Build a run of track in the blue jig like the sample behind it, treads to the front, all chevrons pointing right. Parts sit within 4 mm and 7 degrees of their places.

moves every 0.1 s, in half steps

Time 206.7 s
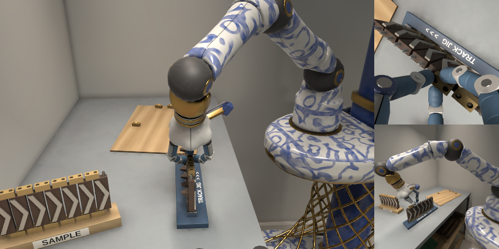C526 R503598412499587548503548413012t500488645i513505646m487506646e549526446

R500504500i495499498
R500502500t500498501i497500499m503500499
Rt500494501i502503500m498502500
Rt500492502i505505501m496504501
Rm495504501
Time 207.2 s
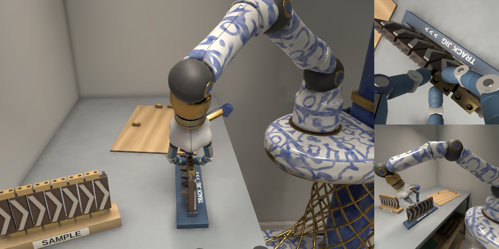C526 R503599412499587548503548413019t500482646i515508646m485508646e549526446

hold
Rm498501500
hold
hold
R501482502t500499500i501501500m499501500
R500464510
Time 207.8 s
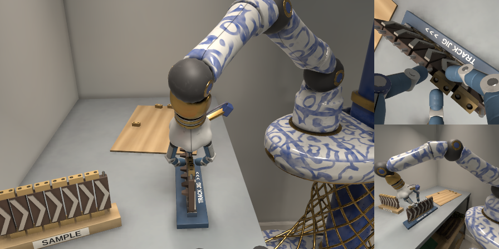C526 R503598412499587549503549413026t500479647i518510647m481510647e549525447

R498452536500502500500
R496452569498506500500
R494468597498510500500
R494492614498512501500
R492512621498512501500
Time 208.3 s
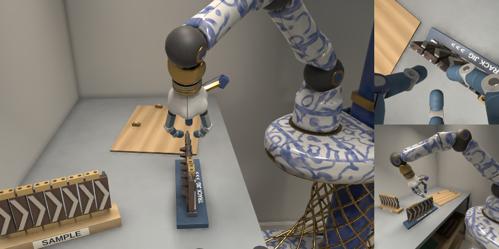C526 R502589431501588547497547412028t500479647i519511647m481511647e553513461

R494518622498512500500
R495520620500512500500
R493520619500512500500
R492520621498512500500
R492522621498512500500
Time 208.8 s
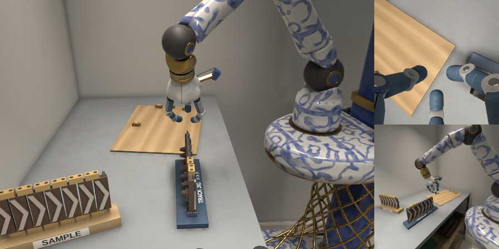C526 R501595464506589545487545412028t500479647i519511647m481511647e558504476

R493522619500512500500
R493520619500512500500
R492520621500512500500
R494520622500512502500
R495522620500512502500
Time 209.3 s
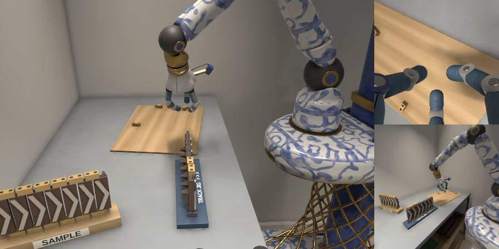C526 R499601496511590543477544413028t500479647i519511647m481511647e559502487

R493522619500512500500
R492522621500512500500
R492522621500512500500
R495522620500512500500
R493524619502512500500e478520550
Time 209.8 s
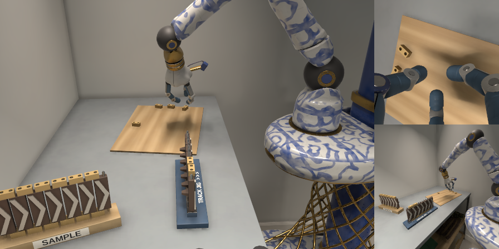C526 R498607529517590540468544416028t500479647i519511647m481511647e555505498

R493530616501510502500
R494536603500510502500
R496536571
R498532536502504500500
R499518512
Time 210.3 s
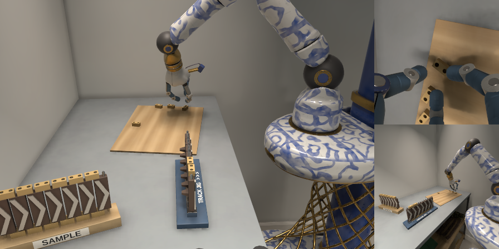C526 R497616551519590539461544419028t500479647i519511647m481511647e549512509

R500506502
hold
hold
hold
hold
R503512505
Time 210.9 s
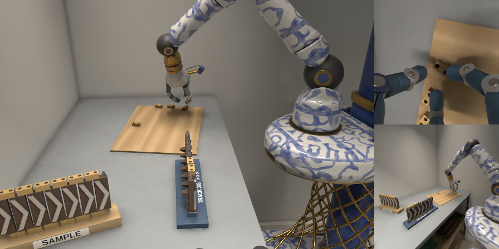C526 R497617552519590540461544419028t500479647i519511647m481511647e548513509

R506526512
R508532516500502500500
R509532514
R506524510
R503516507
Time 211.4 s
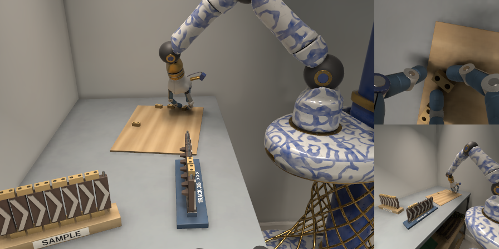C526 R499624555520590539460544419028t500479647i519511647m481511647e546516511

hold
hold
Rt500504500i497498500m502499500
Rt500506500i495497500m504498500
Rt500506500m504498500
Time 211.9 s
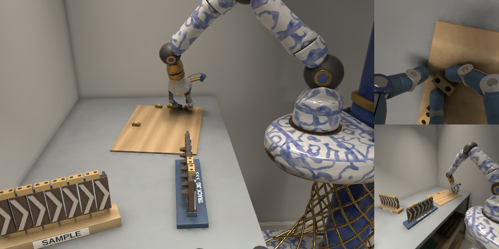C526 R499625555519590540460544419023t500482647i517510647m482510647e545516511

Ri496497500m504497500
Rt500502499i498498499m502499499
Rt500505498i494496497m506497497
Rt500500499i499500500m503499500
Rt500499501
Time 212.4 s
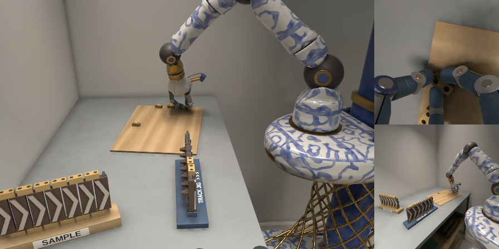C526 R499625555519590540460544419013t500488646i513506646m486508646e545516511

Rt500501500i497499499m502499499
Rt500499501i499500500m502499500
hold
Ri498501499
R500488498m503500499
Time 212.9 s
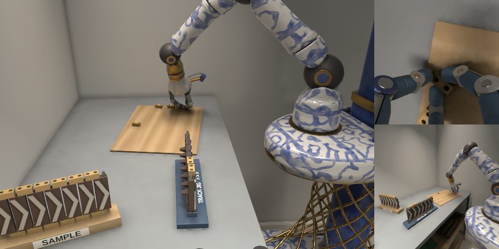C526 R499625555519590540460544419014t500486647i514507647m486507647e545516511

R501472494
R502458466500496502500
R502452431498492501500i497500499
R504452404498490500500m503500499
R505460390499488498500
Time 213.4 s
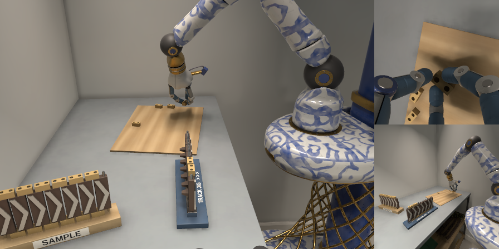C526 R499615542516590540464543417015t500486647i514508647m487507647e552508504

R505468384498488500500i496499499
R505470382498488500500
R505470382498488500500
R505472382498488500500
R505472380499488498500i496499499m504499498
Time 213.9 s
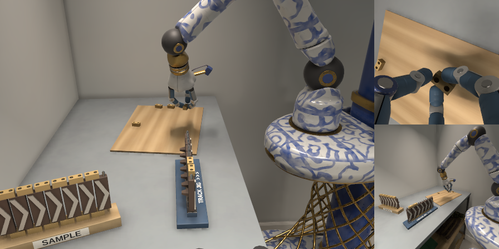C526 R500607511511591541474542413014t500486647i513508647m487508647e559502492

R505470382499488498500
R505470382498488500500i495499498
R505472382498488500500
R505472382500486500500
R505472384500486500500
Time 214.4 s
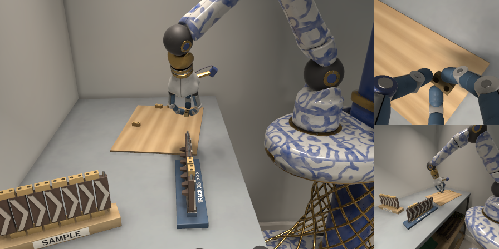C526 R501599479507591542485542411014t500486647i513507647m487507647e561501482

R505472384500488500500m505500498
R505472382498488500500
R505472382498488500500
R505472382500486500500i495500498e479524458
R503474382500486500500
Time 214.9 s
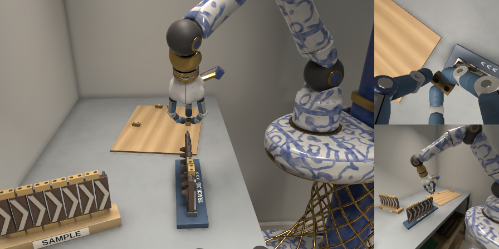C526 R502591448502591542496542409014t500486647i513507647m487507647e558505471

R505478384500488498500
R505492390500488500500
R504510402500488500500
R503526435i494499498
R501534469m506499499
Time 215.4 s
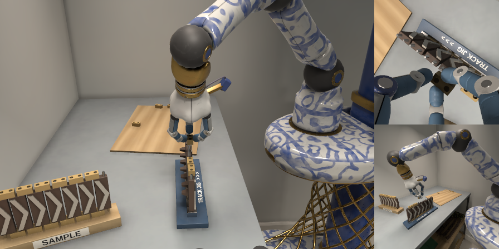C526 R503591421498590543505543410014t500486647i513507647m487507647e552515457

R500524492500498502500
Rm506499498
hold
R500500502i494500497
hold
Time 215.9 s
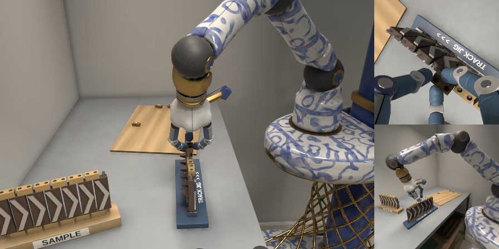C526 R503594420497590543505543410014t500486647i513507647m487507647e552516456

R500502500500498500500m506499497
R498506500500492498500
R498508500500492498500
R500508500i494499498
R500506500
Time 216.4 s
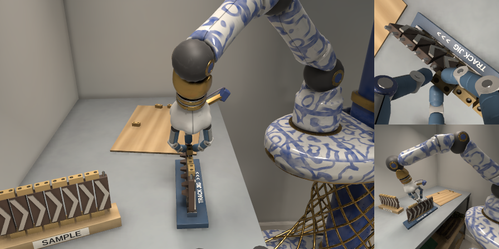C526 R503595420496590543509543410014t500486647i513507646m487507647e551517456

R500506502i493499498
R500508502
R500508500
R500506500i493499497
Rm507500497
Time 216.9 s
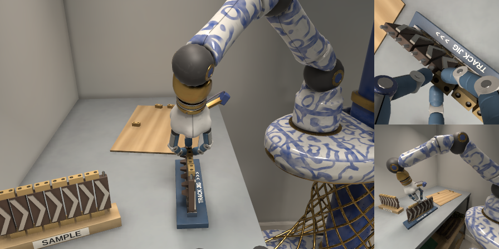C526 R503597420496590543509543410014t500486647i513507647m487507647e551517455

hold
hold
hold
R500502500
R500504500500502500500
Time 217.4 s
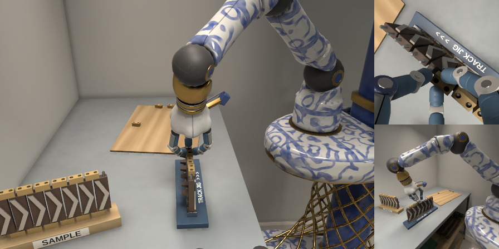C526 R503598420496590543509543410014t500486647i513507647m487507646e551517456

R500506500500504500500
R500506500500504500500t500497500i496501497m505501498
Rt500493500i500503498m501503498
Ri501503498m500503498
Ri501503499m499503499
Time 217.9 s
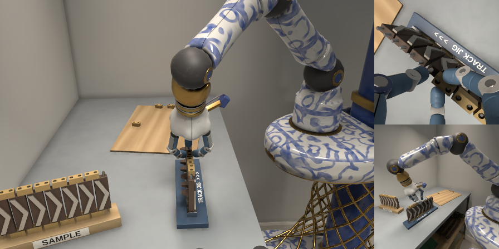C526 R503599420497590543507543410020t500480647i514510645m486510645e550518455

Ri501502499m498502499
Ri501502500m498501500
Ri502500501m497500501
Ri503499502
hold
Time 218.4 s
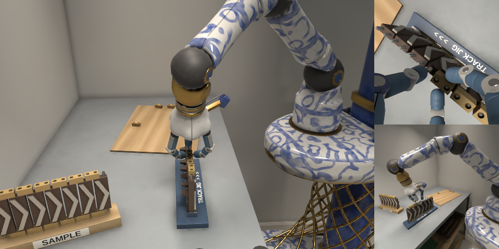C526 R503599420497590543507543410026t500479647i518511646m483511646e550518455

Rm499499501
hold
R500498502t500499500i501500500m498500501
R500482502500502502500
R496464509499508504500
R486454532494524515500
R474456558492544527500
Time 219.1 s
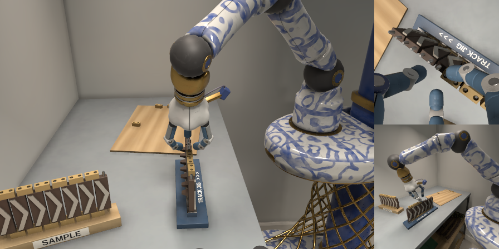C526 R501593423496591542498542409028t500478647i519511647m481511647e553514458

R462474584487562538500
R457498597484574543500
R453514604482580543500
R453522604480580543500
R454526602478580542500
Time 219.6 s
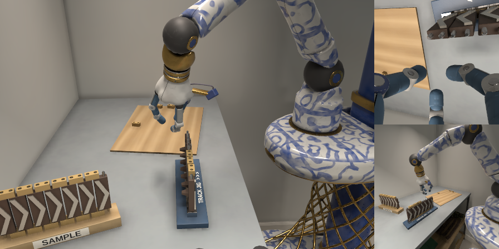C526 R490593448486593534430515430028t500478647i519511647m481511647e560504470

R455526603476580542500
R454526602472580539500
R453526604470580538500
R453528604469580536500
R454528602468580533500
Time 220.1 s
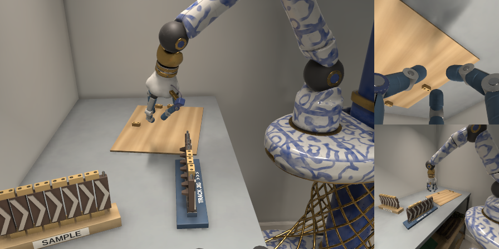C526 R477600475474594524403474498028t500478647i519511647m481511647e561502479

R454528602464580533500
R454526602462580530500
R453528604461580528500
R454530602461580528500
R456536601459576525500
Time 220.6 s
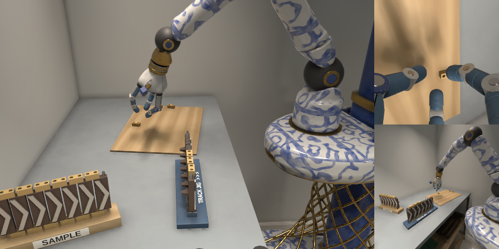C526 R465608503464592515441465572028t500478647i519511647m481511647e555505487

R458540591460570521500
R470542565472548516500
R484536531486526509500
R494520509
R498506501498502501500
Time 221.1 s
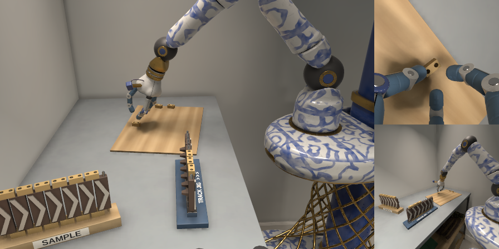C526 R458616517458590511477478595028t500478647i519511647m481511647e547511496

hold
hold
hold
hold
R500500498
hold
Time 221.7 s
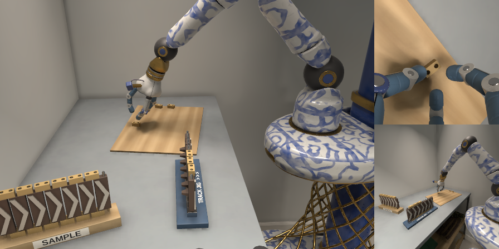C526 R458617517457590510477478595028t500478647i519511647m481511647e547511496

R500500498
hold
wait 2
R494514501
R487526503502498500500
R483534504
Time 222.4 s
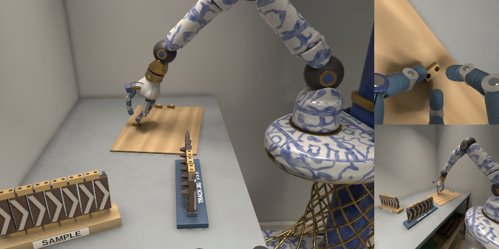C526 R457620517457590510476478595028t500478647i519511647m481511647e545513496

R483532504
R487524503
R493516503
hold
R500502500
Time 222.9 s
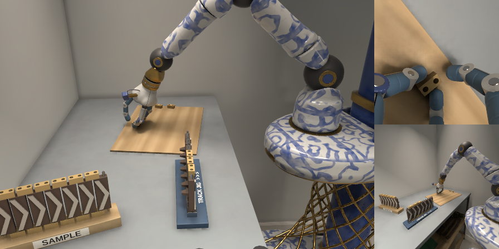C526 R454625518457590510476478595028t500478647i519511647m481511647e541517497

Rt500503500i497499500m503498500
Rt500505500i495498500m505497500
Rt500505500m505497500
Ri498499500m502499500
Rt500504499i495497498m506497498
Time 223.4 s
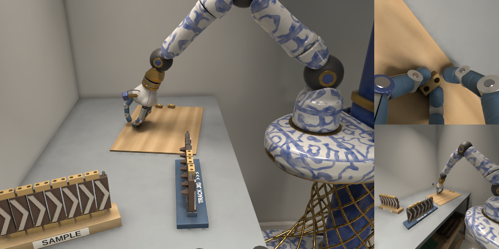C526 R454625518457590510476478594018t500483647i515509647m485508647e541517497

Rt500504498m506497497
Ri495497498
Rt500504499m504496498
hold
hold
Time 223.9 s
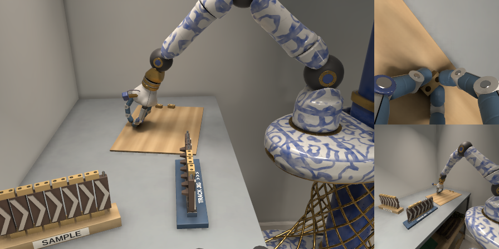C526 R454625518457590511476478594011t500485647i510506645m488508646e541517497

Rm503495498
R500498500t500503498
R500486498500498500500
R504470493500496498500e517484508
R517456469501482494500e529472507
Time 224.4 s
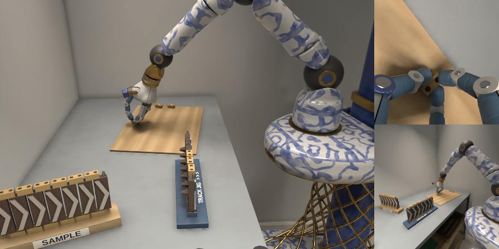C526 R454621516458590510473477594011t500485646i509506644m488508646e543515498

R530450443500468490500
R541452421501456488500
R548458411501450486500
R551464405501446486500
R551468403499444487500
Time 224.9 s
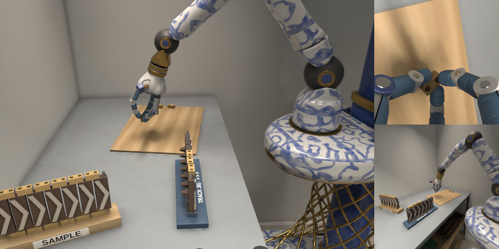C526 R466610494467594495435481573011t500485646i509506644m488508646e553506497

R553468404496444491500
R551468403494444492500
R551468403493444494500
R551468403493444496500
R551468403490444498500t500504499m503494498
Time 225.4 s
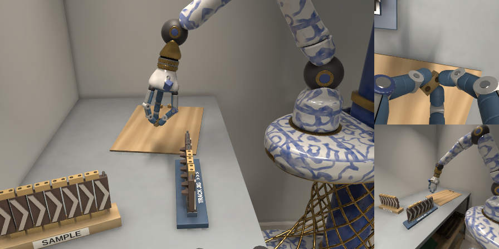C526 R480602468479595477406487533011t500485646i509506644m487508646e561501497

R551468403490444500500
R551470405487444501500
R553470404487444503500
R551470403484444507500
R551472403484446508500
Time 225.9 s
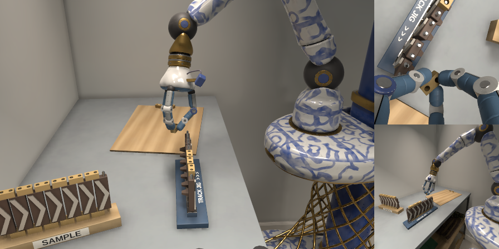C526 R494594442491591459403484484011t500485647i509505644m487507647e565499497

R548480409484450508500e492504508
R544490418484456508500
R529506445488470507500
R515516471493484504500
R505512489
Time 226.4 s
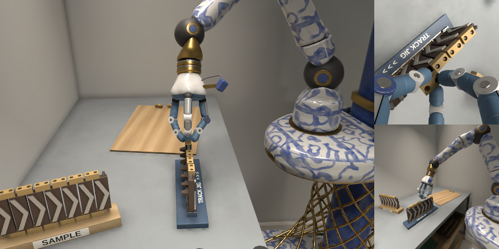C526 R502594426498587450412475460011t500485647i509505644m487507647e562501498

R500504498498498500500
hold
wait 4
R500500502
hold
hold
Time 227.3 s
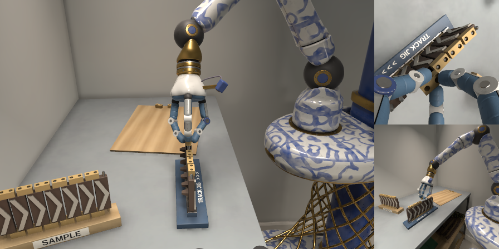C526 R502594426499586449412475459011t500485647i509505644m487507647e562501498

hold
R500504500506494501500m503496498
R500508498512490503500
R500510498
R502508500
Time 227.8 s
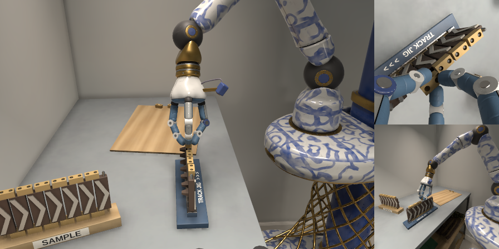C526 R502596426500589454414476454011t500485647i509505644m487507647e561501496

R501508502500498500500
R500508500
R499508498
R500506500
R500504500
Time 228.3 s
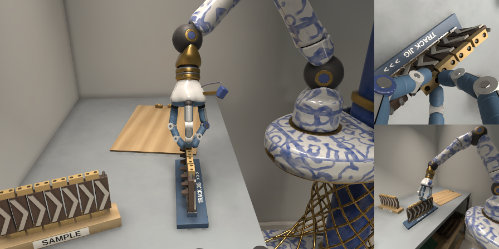C526 R502598426500589454415476454011t500485647i509505644m487507647e559502497

hold
hold
hold
hold
R500502500
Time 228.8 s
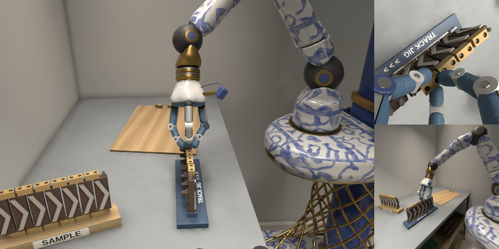C526 R502598426500589454415476454011t500485647i509505644m487507647e559502497

R500504500
R500506500500498500500
R500506502t500503499m502497499
Rt500501500m501499500
Rt500499500m499500500
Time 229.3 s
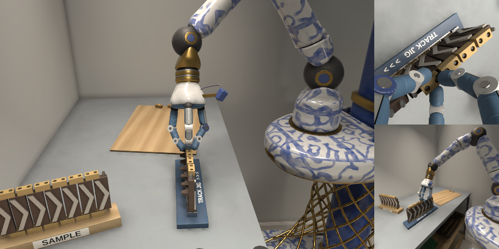C526 R502599426501589454415476453012t500484647i509505644m486508647e558503497

Rt500499500i501501500m499500500
Rt500498499i502501500m498501499
Rt500497499i503502500m498501499
Rt500496500i504502501m496502500
Ri505503501m497502500
